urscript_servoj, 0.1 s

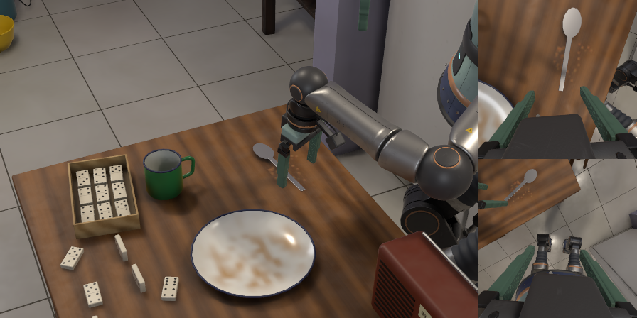R joints 117 6 -83 89 -63 99 -93, 346 34 287, 0 0 -100, 0 -100 0, 80. L joints 57 59 -55 104 81 -88 6, 446 272 61, 8 -19 -98, -55 -82 12, 80. Torso joints 259. Camera 332 1466 1007, 15 -78 -61, -98 -18 -1
servoj([2.0391, 0.1082, -1.4521, 1.5560, -1.1023, 1.7322, -1.6271]) # right
rq_move(0) # right
servoj([0.9934, 1.0355, -0.9682, 1.8158, 1.4151, -1.5396, 0.0981]) # left
rq_move(0) # left
set_torso([0.259])

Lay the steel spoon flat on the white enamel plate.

servoj([1.0520, 0.9128, -1.0566, 1.7624, 1.3371, -1.5248, 0.0507]) # left
